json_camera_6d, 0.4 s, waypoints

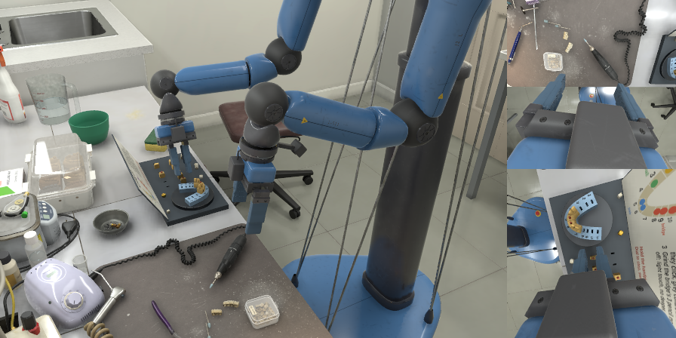R -186 1 1233, 18 97 16, -91 22 -34, 20. L -14 82 907, -16 86 48, -27 -51 82, 94. Base. Camera 716, -1 -85 -53
{"right": {"position": [-0.186, 0.001, 1.233], "rotation": [0.365, 0.082, -0.927, -0.914, 0.223, -0.339], "gripper": 0.020}, "left": {"position": [-0.014, 0.082, 0.907], "rotation": [-0.948, 0.000, -0.318, -0.274, -0.509, 0.816], "gripper": 0.094}, "base": [0.000, 0.000, 0.000]}

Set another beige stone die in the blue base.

{"right": {"position": [-0.186, 0.021, 1.245], "rotation": [0.364, 0.083, -0.928, -0.914, 0.223, -0.339], "gripper": 0.020}, "left": {"position": [-0.014, 0.082, 0.907], "rotation": [-0.948, 0.002, -0.319, -0.275, -0.511, 0.814], "gripper": 0.094}, "base": [0.000, 0.000, 0.000]}
